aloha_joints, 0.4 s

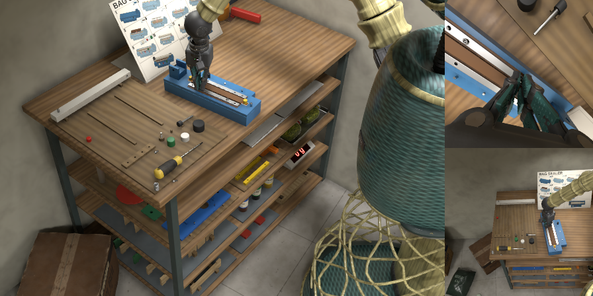R joints 148 25 -2 114 -39 -37 120, 649 -401 80, -1 -4 -100, 97 -23 0, 7. Torso joints 578. Base. Camera 601 1130 1276, -1 -71 -70, -100 1 0
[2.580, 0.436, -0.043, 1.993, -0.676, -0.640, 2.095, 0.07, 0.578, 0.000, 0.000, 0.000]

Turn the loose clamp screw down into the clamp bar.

[2.561, 0.285, -0.144, 1.986, -0.355, -0.596, 2.594, 0.00, 0.578, 0.000, 0.000, 0.000]
